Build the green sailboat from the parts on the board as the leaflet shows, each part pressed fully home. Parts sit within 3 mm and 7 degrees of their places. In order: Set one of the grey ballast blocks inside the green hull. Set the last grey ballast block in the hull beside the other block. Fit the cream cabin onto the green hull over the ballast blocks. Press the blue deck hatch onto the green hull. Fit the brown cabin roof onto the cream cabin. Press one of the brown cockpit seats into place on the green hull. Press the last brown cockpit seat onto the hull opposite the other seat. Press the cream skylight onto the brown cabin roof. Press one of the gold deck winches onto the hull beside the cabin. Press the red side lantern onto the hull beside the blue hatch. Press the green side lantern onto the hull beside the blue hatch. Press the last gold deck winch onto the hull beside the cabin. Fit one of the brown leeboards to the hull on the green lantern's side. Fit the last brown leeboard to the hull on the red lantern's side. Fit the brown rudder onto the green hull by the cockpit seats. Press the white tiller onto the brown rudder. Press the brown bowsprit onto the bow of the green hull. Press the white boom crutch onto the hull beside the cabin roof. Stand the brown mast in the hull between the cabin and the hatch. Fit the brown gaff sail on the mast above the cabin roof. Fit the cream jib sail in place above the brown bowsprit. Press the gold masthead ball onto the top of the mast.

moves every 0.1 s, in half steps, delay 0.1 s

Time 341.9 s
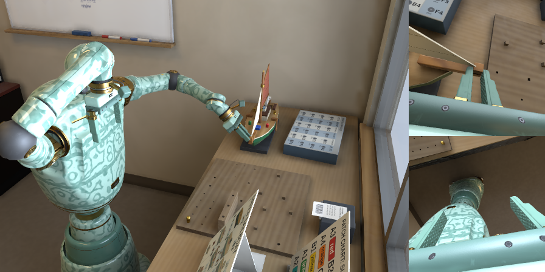C530 R429632490500600500469500405110e390608437 L546710607566571476468498405015e458664673

L500504500
L498508500
L498512500
L498516500
L498520500
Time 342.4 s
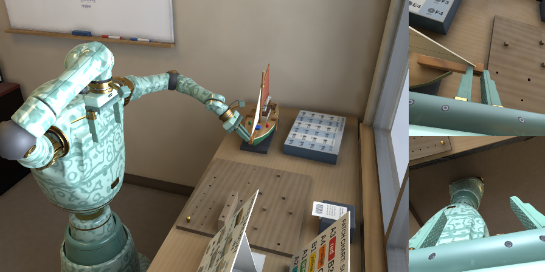C530 R429632490500600500469500405110e390608437 L546710607568570476468498405015e458665673

L498524500
hold
L498520500
L498508500
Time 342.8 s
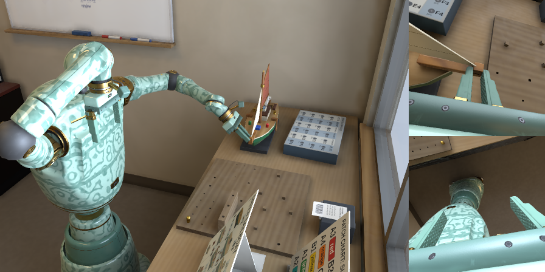C530 R429632490500600500469501405110e390608437 L546710607568569476468498405015e458665673

L498498500
L498496500
hold
hold
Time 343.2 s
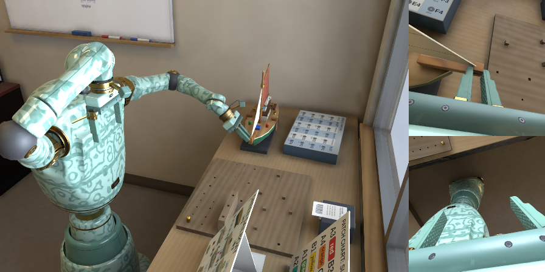C530 R429632490500600500469500405110e390608437 L546710607566571476468498405015e458665673

hold
L498496500500500500510
L498496500500500500508
hold
hold
